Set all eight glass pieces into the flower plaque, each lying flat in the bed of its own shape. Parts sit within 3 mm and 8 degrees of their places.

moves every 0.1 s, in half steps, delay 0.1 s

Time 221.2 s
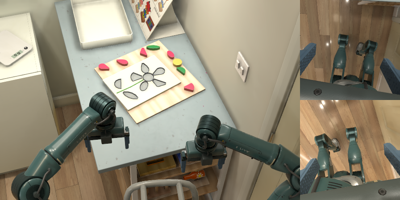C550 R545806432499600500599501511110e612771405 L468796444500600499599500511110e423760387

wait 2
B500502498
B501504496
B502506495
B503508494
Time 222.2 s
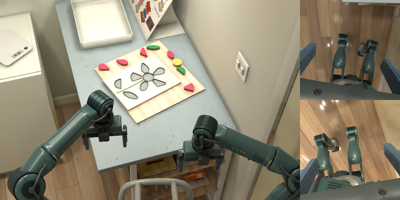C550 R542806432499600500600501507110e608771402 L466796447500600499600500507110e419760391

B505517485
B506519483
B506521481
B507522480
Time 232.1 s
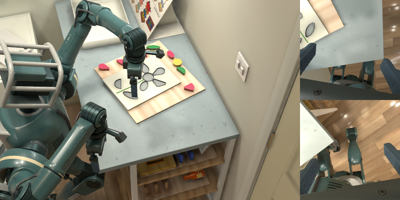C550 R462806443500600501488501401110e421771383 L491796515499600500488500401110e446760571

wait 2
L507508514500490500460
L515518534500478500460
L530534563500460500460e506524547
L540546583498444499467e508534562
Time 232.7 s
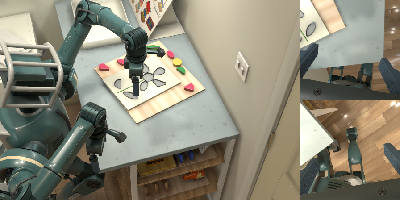C550 R462806443500600501488501401110e421771383 L493798518499600500495500400098e446761573

L547554593498436499500e512544568
L546554595501436498500e508544562
L546554595501436498500e510550558
L546554595500436500500
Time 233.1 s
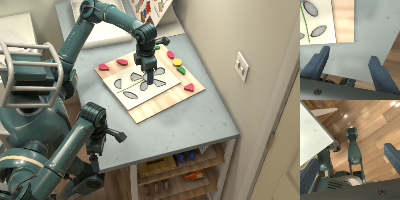C550 R462806443500600501488501401110e421771383 L501808536500600500537500407065e448769586

L547554596500436500500e504546546
L546554595500436500500e504546542
L546554595501436498500e504544537
L546554595501436498500e506546534
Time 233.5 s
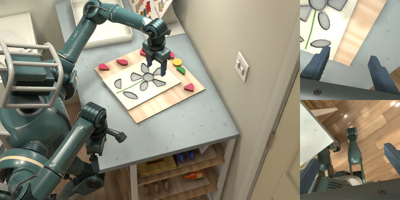C550 R462806443500600501488501401110e421772383 L512821558500600500578500438065e449781598

L546554595501436498500
L546554595500436500500e511544523
L546554595500436500500e514542518
L546554595501436498500e515544514
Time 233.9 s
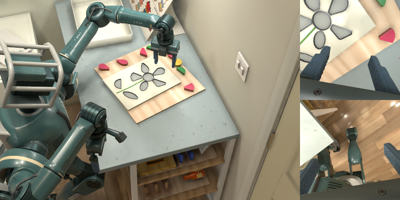C550 R462806443500600501488501401110e421771383 L520831576500600501597500474065e450788602

L546554595501436498500e519542507
L547552593499436497500
L543548587500442500500
L536540573500452500500
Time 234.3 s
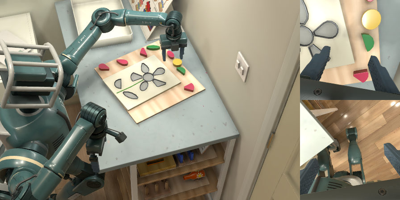C550 R462806443500600501488501401110e421772383 L529843595500600501598499521065e455796604

L527530550501466498500
L517518530501478498500e513518495
L507506512
L503502504
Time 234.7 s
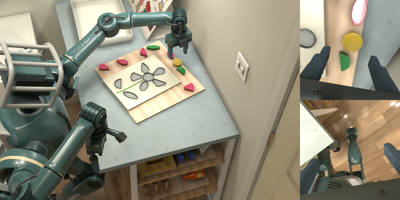C550 R462806443500600501488501401110e421771383 L535849607500600501588499547065e460801601

hold
L500500500
L500502500500500500500
L498514504499500502500
L499530506498500504500
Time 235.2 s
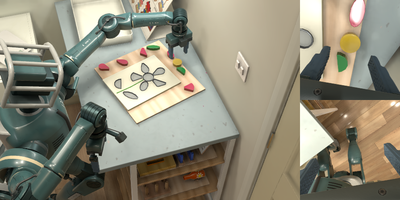C550 R462806443500600501488501401110e421771383 L535850608500600501588499547065e460801601

L499542506
L502546501
L500542500
L500534500
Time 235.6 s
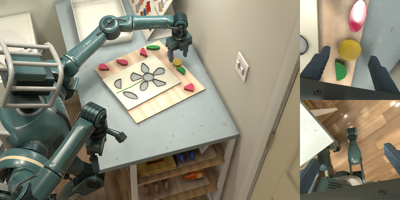C550 R462806443500600501488501401110e421771383 L535858608499600500588501547065e460805602

L500524500
L500518500
hold
hold
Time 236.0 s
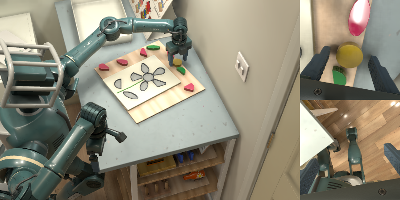C550 R462806443500600501488501401110e421771383 L535863608499600500588501547065e460806603

hold
L500500500500500500460
L500500500500500500460
L500500500500500500460
L500500500500500500460
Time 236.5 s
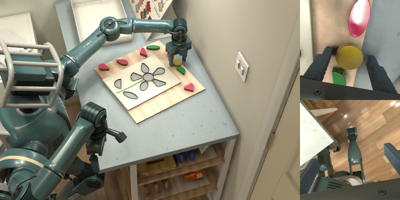C550 R462806443500600501488501401110e421771383 L534863609499600500588501547055e460807603

L500500500500500500460
L500500500500500500490
L500490500500500500490
L500474500500500500490
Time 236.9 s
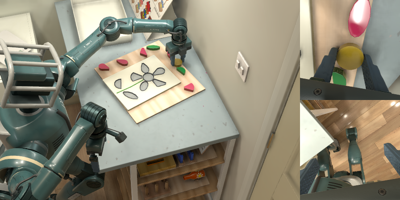C550 R462806443500600501488501401110e421771383 L534863609499600500588501547042e460807603

L492460494
L477456483
L454460467500498500500
L427472450500496500500
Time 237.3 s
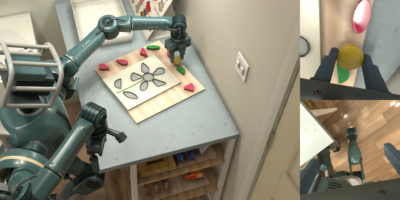C550 R462806443500600501488501401110e421771383 L533857607499600501588501547042e458804604

L407486436499496502500
L402498431499496502500
L407506436499494502500e440518538
L417508443e450520530
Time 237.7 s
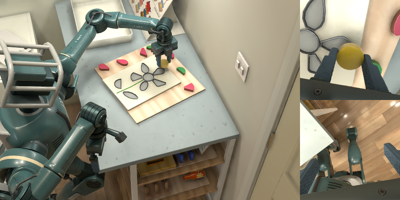C550 R462806443500600501488501401110e421771383 L513853593500600501587500550042e441805616

L432510452499496502500e464516520
L456512468
L475510482
L490506493
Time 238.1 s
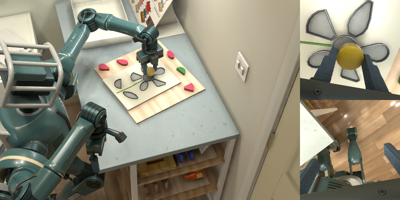C550 R462806443500600501488501401110e421771383 L501855585499600501586500552042e436808619

hold
hold
hold
L500510500498500499500
L500518500
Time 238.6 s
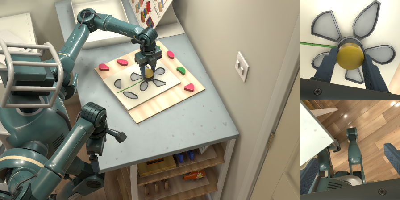C550 R462806443500600501488501401110e421771383 L501855584499600501586501552042e435809619

L500522500
L502518501
L500514500
L500510500
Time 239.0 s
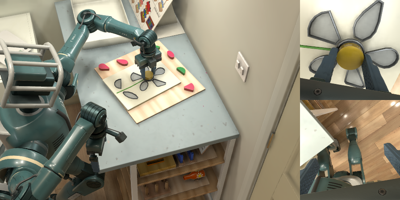C550 R462806443500600501488501401110e421771383 L501859584499600500586501552042e435810620

L500506500
L500504500499500502512
hold
hold
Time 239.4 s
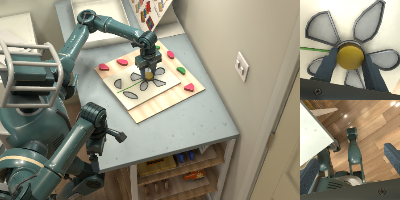C550 R462806443500600501488501401110e421771383 L501861584499600500586501552043e435810620

hold
hold
hold
L500484500
L501470503
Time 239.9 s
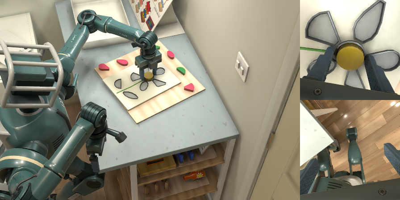C550 R462806443500600501488501401110e421771383 L501861584498600500586501552054e435810620

L509462513
L520464527500502500495
L538472551
L551482571500504500500
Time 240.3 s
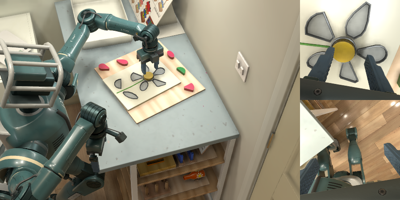C550 R462806443500600501488501401110e421771383 L503853588499600499586501551049e436809619

L557492580e525484485
L559498581501504498500e531482482
L561502582e535484477
L559504581503504499500
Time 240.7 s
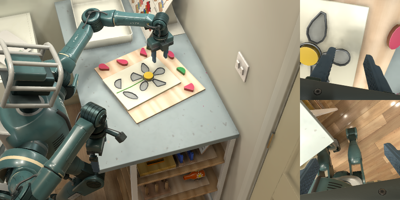C550 R462806443500600501488501401110e421771383 L516852607499600499587502549049e443805615

L554508577503504499500
L547510564
L533512547501502498500
L522512528
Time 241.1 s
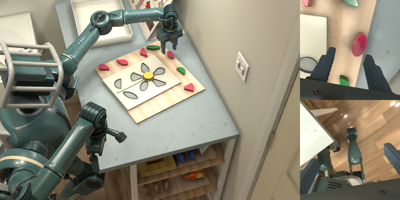C550 R462806443500600501488501401110e421771383 L525853619498600500588502547049e451804610

L511508514
hold
hold
hold
L498516499502500501500
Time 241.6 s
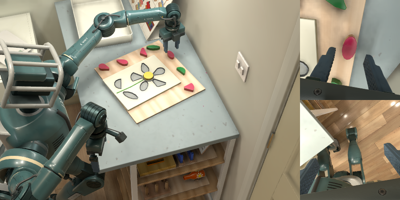C550 R462806443500600501488501401110e421771383 L527854622499600500588501547049e454805608

L496532498
L498538499
L500532500
L500524500
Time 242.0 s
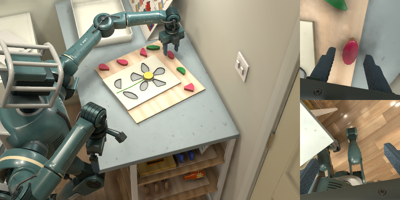C550 R462806443500600501488501401110e421771383 L527859622499600501588501547049e453806609

L500518500500500500460
L500508500500500500460
L500502500500500500460
L500500500500500500466
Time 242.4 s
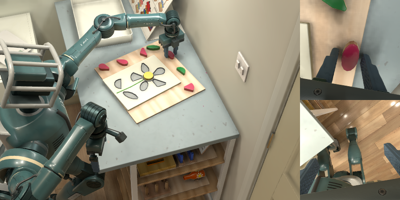C550 R462806443500600501488501401110e421771383 L527863622499600501588501547029e453808609

hold
hold
L500498500
L500482500
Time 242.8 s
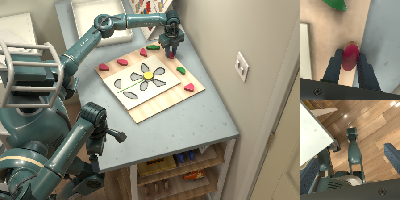C550 R462806443500600501488501401110e421771383 L527863622498600501588501547026e453808609

L499466497
L492456485500506500500
L481458471500514500500
L464466445500526500500
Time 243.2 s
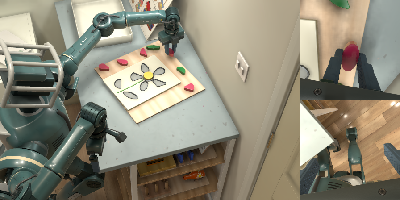C550 R462806443500600501488501401110e421771383 L526856620499600501590501544026e453806609

L451480421499536502500
L444490409499542502500
L442498408499544502500
L442500408499544502500
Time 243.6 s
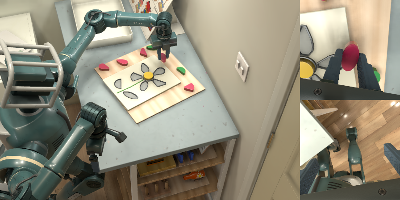C550 R462806443500600501488501401110e421771383 L516852604499600501598501520026e444806615

L442502408499542502500
L442502408497542501500e483498507
L444506409497542501500
L449508416499540502500
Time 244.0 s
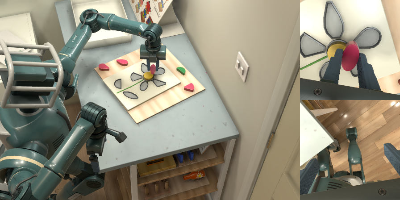C550 R462806443500600501488501401110e421771383 L504853585499600501599501490026e439808618

L455510428498534504500
L467510449499524502500
L480510468497514501500
L492508485
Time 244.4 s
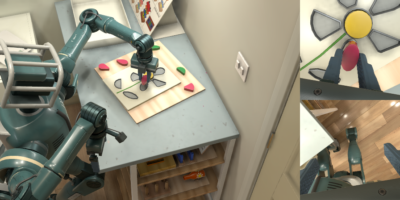C550 R462806443500600501488501401110e421771383 L496855572499600501595502468026e438807618

L498504495499502502500
hold
hold
L502510501501502498500
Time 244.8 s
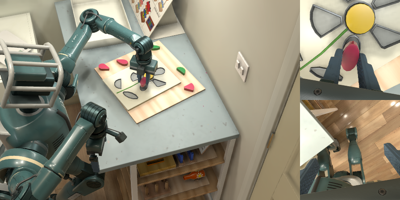C550 R462806443500600501488501401110e421771383 L496855571498600501594502467026e439807618

L503518499500502496500
L503520499
L502518501
L500514500
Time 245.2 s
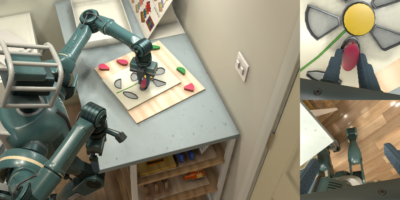C550 R462806443500600501488501401110e421771383 L496858571500600501594500466026e438808618

L500510500
L500506500
L500504500500500500511
L500502500
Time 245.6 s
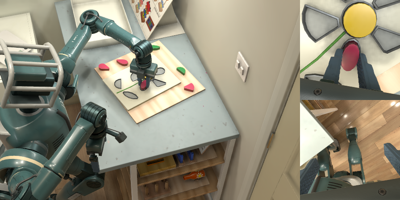C550 R462806443500600501488501401110e421771383 L496861571500600501594501466029e438809618

hold
hold
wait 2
L500484500
L501470503500498500500
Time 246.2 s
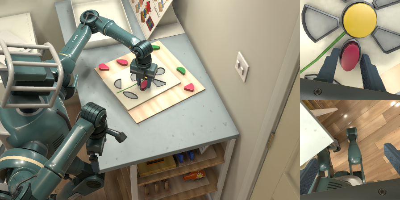C550 R462806443500600501488501401110e421771383 L496861571500600501594501466037e438809618

L502462514500488500500
L502464532500472500509
L509470560500448500500
L514482582500428500500
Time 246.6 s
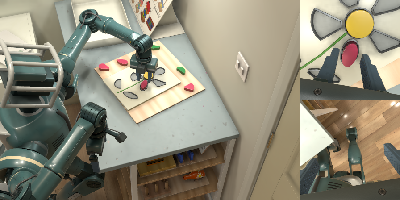C550 R462806443500600501488501401110e421771383 L496854574500600501597500475038e437809619

L517492595500420500500e474512512
L516498596500418500500
L516500596500416500500
L514502595500418500500
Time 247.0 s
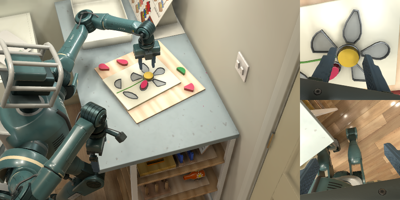C550 R462806443500600501488501401110e421771383 L500851595499600500593501536046e431812621

L516500596501418498500
L516500596503418499500
L515502594502418501500
L515502594500418500500
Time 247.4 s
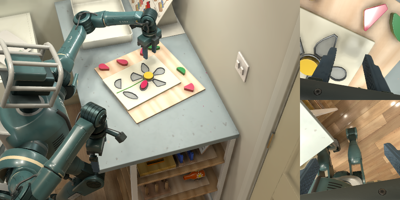C550 R462806443500600501488501401110e421771383 L502851612500600500563500578046e430814622

L515504585501426498500e509490495
L514506573501436498500e512488494
L511508552501454498500e509492495
L506512534502472501500
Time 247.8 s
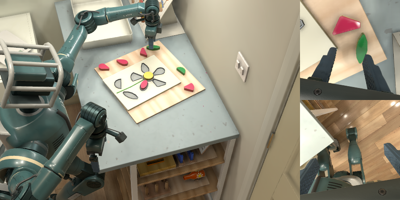C550 R462806443500600501488501401110e421771383 L506853631500600500509500600046e433812621

L502508514502488501500
L502502505
hold
hold
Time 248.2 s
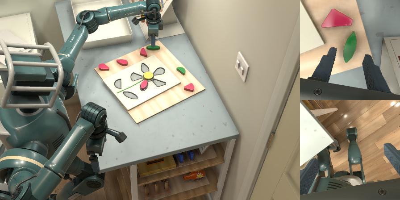C550 R462806443500600501488501401110e421771383 L506854634499600501501499600046e434812621

L501518498500502500500
L501534498499504502500
L501540498
L501534498
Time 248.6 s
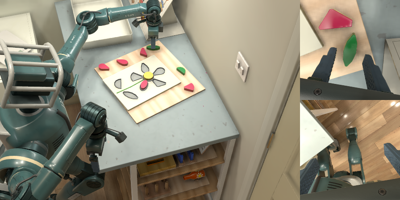C550 R462806443500600501488501401110e421771383 L506858634498600501502499600046e434813621

L500526500
L500518500
L500508500
hold
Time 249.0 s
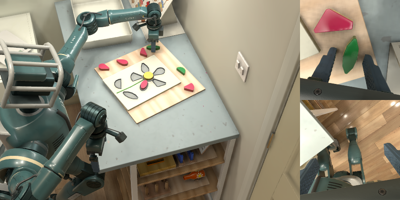C550 R462806443500600501488501401110e421771383 L506863634498600501503500600046e433814621

L500500500
L500500500498500499460
L500500500498500499460
L500500500500500500460
L500500500
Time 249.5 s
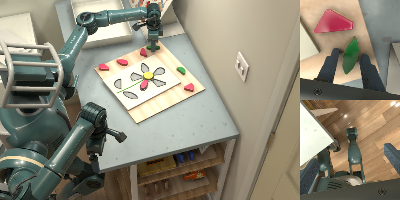C550 R462806443500600501488501401110e421771383 L506863634499600500503500600031e433814621

hold
hold
L500490500
L500474500
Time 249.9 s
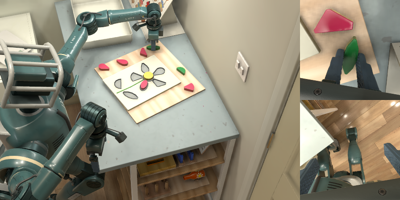C550 R462806443500600501488501401110e421771383 L506863634499600500503500600022e433814621

L497460492
L491454476500504500500
L483462452500508500500
L474474425500512500500
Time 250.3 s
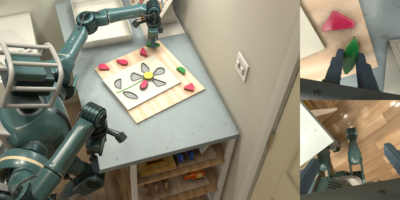C550 R462806443500600501488501401110e421771383 L505856632499600500504500600022e433813621

L468486405500516500500
L464494399499518502500
L466498400499518502500
L466500400497516501500
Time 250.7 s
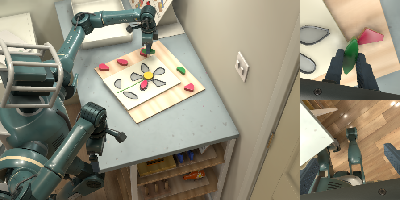C550 R462806443500600501488501401110e421771383 L499853612499600501516499599022e427817623

L467502398497516501500
L465502397497518501500e501490498
L465502397499518502500
L466500400500516500500
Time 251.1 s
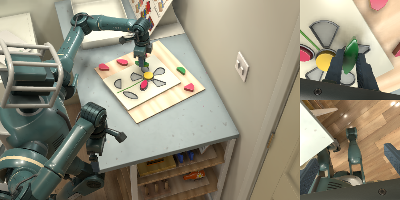C550 R462806443500600501488501401110e421771383 L493853594499600501526500597022e427816623

L467504398499516502500
L467504398497518501500
L469504403497516501500e529466485
L470506415499514502500
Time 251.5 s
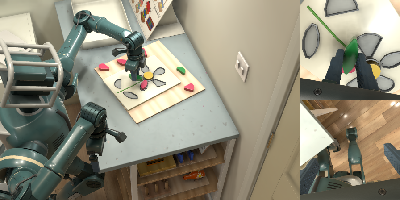C550 R462806443500600501488501401110e421771383 L486853573499600501537500593022e431812621

L477510432499512502500
L485512453497508501500
L492510474498504499500
hold
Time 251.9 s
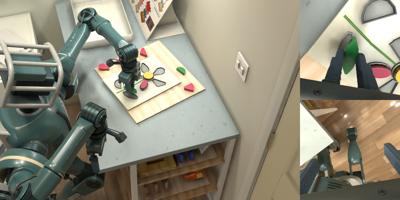C550 R462806443500600501488501401110e421771383 L481855558499600501545500589022e437806618

hold
hold
L503506499500502500500
L505514498
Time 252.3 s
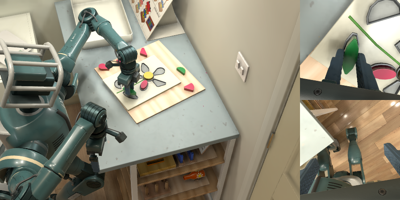C550 R462806443500600501488501401110e421771383 L481856557499600500546500589022e438806618

L505518498
L504516500
L500514500
L500510500
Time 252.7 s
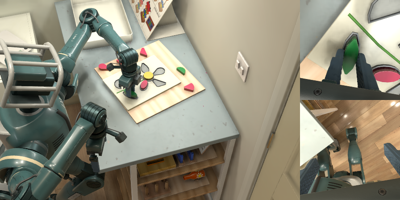C550 R462806443500600501488501401110e421771383 L482859557499600500546500589022e438807618

L500506500
L500504500500500500511
hold
hold
